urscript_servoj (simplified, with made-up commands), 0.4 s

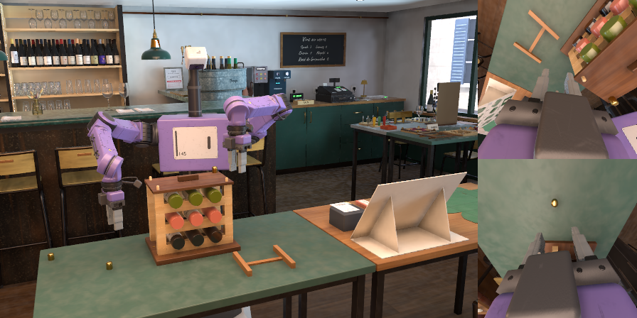R joints 113 26 44 63 102 85 -124, 634 -260 961, 0 0 -100, -86 -52 0, 56. L joints 124 27 64 72 -23 -111 29, 579 170 1131, 0 0 -100, -70 -71 0, 34. Torso joints 761. Base. Camera 2091 111 1507, -97 4 -22, 5 100 -2
right: servoj([1.9675, 0.4608, 0.7713, 1.0931, 1.7730, 1.4764, -2.1634])
right: rq_move(104)
left: servoj([2.1656, 0.4782, 1.1120, 1.2580, -0.3955, -1.9452, 0.5147])
left: rq_move(164)
set_torso([0.761])
set_base([0.000, 0.000, 0.0000])

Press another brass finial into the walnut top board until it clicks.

right: servoj([1.7745, 0.4206, 0.7863, 0.8824, 1.7933, 1.4013, -2.2332])
left: servoj([2.1666, 0.4802, 1.1118, 1.2611, -0.3955, -1.9449, 0.5153])
